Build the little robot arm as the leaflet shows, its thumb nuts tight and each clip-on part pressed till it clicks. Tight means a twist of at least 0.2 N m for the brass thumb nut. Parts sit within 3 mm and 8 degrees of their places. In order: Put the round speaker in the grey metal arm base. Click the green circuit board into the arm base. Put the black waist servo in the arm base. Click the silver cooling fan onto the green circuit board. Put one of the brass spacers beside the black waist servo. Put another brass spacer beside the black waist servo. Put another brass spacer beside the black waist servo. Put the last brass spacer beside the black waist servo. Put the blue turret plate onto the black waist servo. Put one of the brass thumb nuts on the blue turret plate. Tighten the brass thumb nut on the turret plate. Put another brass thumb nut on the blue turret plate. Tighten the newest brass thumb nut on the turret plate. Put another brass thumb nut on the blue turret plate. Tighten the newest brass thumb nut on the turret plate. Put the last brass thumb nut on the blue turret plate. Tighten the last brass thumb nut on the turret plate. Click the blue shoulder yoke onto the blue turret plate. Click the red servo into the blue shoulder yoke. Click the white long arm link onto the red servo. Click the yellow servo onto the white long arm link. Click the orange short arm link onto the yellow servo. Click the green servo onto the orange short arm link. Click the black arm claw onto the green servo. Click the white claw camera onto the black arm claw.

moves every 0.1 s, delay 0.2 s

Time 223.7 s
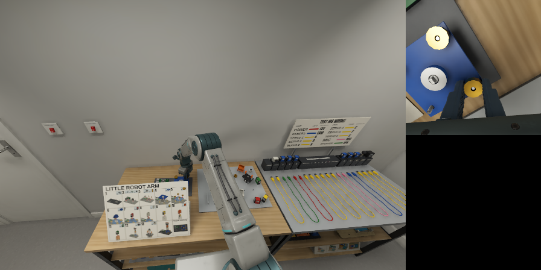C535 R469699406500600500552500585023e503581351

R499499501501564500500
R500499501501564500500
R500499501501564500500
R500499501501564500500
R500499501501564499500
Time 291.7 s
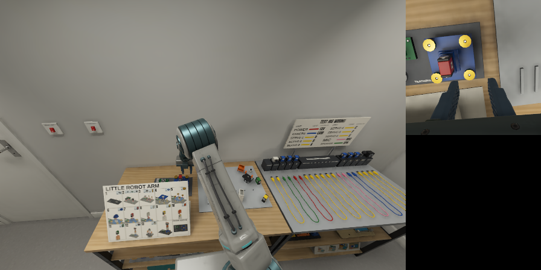C535 R475671393499600501600501501039e495556329

R557500487500503499500
R556499486500503500500
R557500486
R557501487499503500500
R556500487
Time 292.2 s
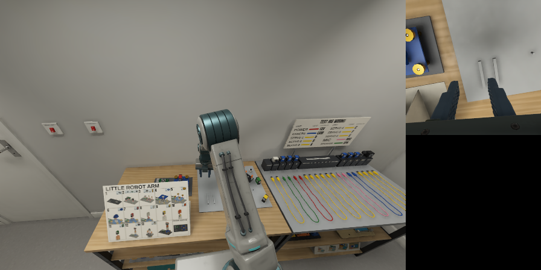C535 R504671387499600501600501497039e509548328

R556500487500503500500
R557500487500503500500
R557500487500503500500
R556500487500503499500
R556500487500503499500
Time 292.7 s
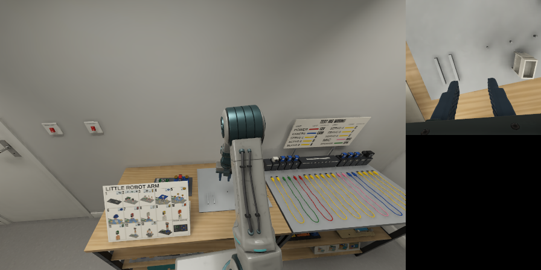C535 R533671381499600501600501492039e525544327

R551506488
R543516490500502500500
R529524493
R515526496
R505522498
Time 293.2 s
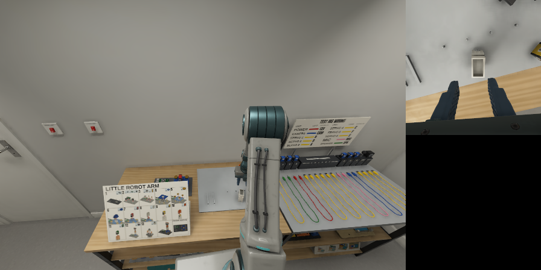C535 R559675376500600501599501488039e539544327

R501516499
R500509501
hold
hold
hold
